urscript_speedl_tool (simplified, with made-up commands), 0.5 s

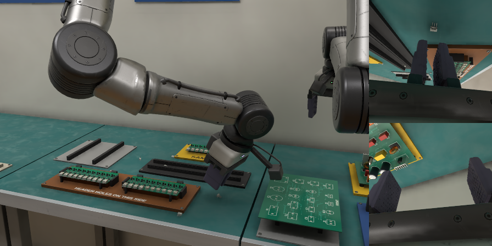R 365 234 868, 8 99 11, -83 0 56, 94. L 68 344 738, -35 90 25, -59 0 -81, 13. Base. Camera 1186, 0 28 96, 100 0 0

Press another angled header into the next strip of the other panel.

right: speedl(in_tool([0.000, 0.000, 0.000, 0.00, 0.00, 0.00]), a=5)
right: rq_move(0)
left: speedl(in_tool([0.010, 0.001, 0.023, -0.03, 0.00, -0.07]), a=5)
left: rq_move(220)
set_base([0.000, 0.000, 0.000])
